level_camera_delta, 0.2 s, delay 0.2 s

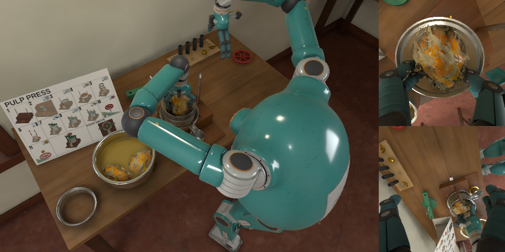R 129 759 928, -1 100 0, 32 0 -95, 126, tips 0 -88 137, 12 87 139, -12 87 139. L -24 949 749, 0 100 0, 100 0 -3, 65, tips 0 42 145, 12 -44 147, -12 -36 146. Base. Camera 1104, 2 83 56, 100 -2 0

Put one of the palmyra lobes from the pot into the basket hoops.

R500500500t500500500i500500500m500500500 L500499500500500500485t500469492i500527495m500523495 B500500500
